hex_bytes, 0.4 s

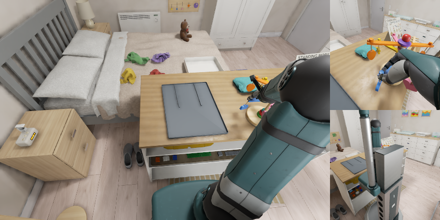R 452 546 543, -20 86 47, 94 4 34, 3, tips 15 35 124, 15 62 126, 7 43 72. Base. Head -5 50. Camera 1525, 0 77 64, 100 0 0

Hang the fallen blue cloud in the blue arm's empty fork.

7D08658077F27F381DFFF800800800800800800800800800800800800800800
